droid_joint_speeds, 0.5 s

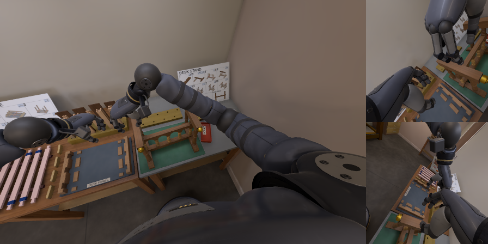R joints 52 10 -50 104 63 -86 -13, 443 87 387, 1 3 -100, 11 99 3, 41, tips 12 18 122, 27 73 127, 4 75 127, -10 41 65, -22 40 59. L joints 66 68 -76 128 51 -60 46, 474 218 349, 2 -1 -100, -94 35 -2, 38, tips 15 -20 124, 24 -73 125, 7 -73 125, -10 -40 66, -21 -39 59. Torso joints 911. Base. Head -18 55. Camera 120 -22 809, 55 -17 -82, -30 -95 0

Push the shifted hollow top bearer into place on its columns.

[0.16, 0.03, -0.04, 0.00, 0.12, 0.01, 0.10, 0.57, 0.005, 0.002, 0.003, -0.002, 0.001, 0.000, 0.004, -0.001, -0.003, 0.000, -0.001, 0.002, 0.000, -0.002, 0.001, 0.00, 0.00, 0.00, 0.00, 0.01, 0.00, 0.00, 0.61, 0.000, 0.000, 0.000, 0.000, 0.000, 0.000, 0.000, 0.000, 0.000, 0.000, 0.000, 0.000, 0.000, 0.000, 0.000, -0.002, 0.000, 0.000, 0.000, 0.00, 0.00]
